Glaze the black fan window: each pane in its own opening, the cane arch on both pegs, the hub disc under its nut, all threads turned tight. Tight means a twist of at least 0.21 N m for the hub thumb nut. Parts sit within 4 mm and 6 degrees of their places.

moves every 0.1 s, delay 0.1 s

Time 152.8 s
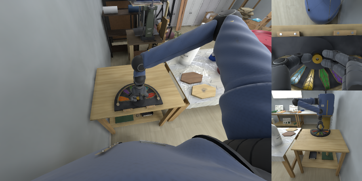C554 R504671353500600500400500494026t500475658i515524660m485524660e600543373 E496554

Ri500499500
hold
hold
R500487499t500492500i500507500m500507499
R500474499t500486504i500516508m500518507
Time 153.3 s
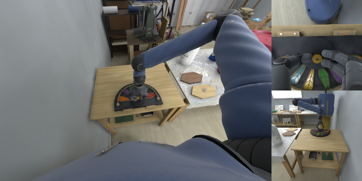C554 R504669352500600500400500494028t500474658i515524660m485524660e600542373 E496554

R500459499t500484509i500514508m500518509
R500449499500499500500i500511507m500511507e509461491
R504444501500496499500i500505503m500503503
R508444504499493499500t500498502
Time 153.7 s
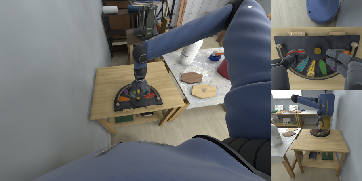C554 R505649353500600501400500491059t500459667i515539668m485541668e604526369 E496554

R517449509499488500500t500498502
R527458513499483499500t500500499e538468475
R536474517500477499500t500500499e538466471
R539489519500474499500e538479473
